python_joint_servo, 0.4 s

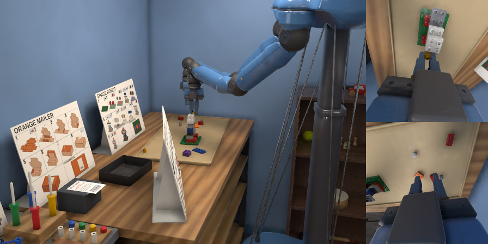R joints 26 35 73 0 -108 -24, 579 -454 145, 0 0 -100, -2 -100 0, 30. L joints -44 44 58 0 -103 132, 512 -198 156, 0 0 -100, 100 -3 0, 14. Torso joints 736. Base. Camera 251 1839 706, 15 -95 -28, -99 -15 0
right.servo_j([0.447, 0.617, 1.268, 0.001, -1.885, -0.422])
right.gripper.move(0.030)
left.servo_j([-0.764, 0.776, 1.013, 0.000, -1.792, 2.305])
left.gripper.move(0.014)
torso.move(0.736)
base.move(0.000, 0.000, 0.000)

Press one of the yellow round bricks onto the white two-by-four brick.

right.servo_j([0.447, 0.617, 1.269, 0.001, -1.885, -0.422])
left.servo_j([-0.760, 0.768, 1.024, 0.000, -1.793, 2.300])
left.gripper.move(0.000)
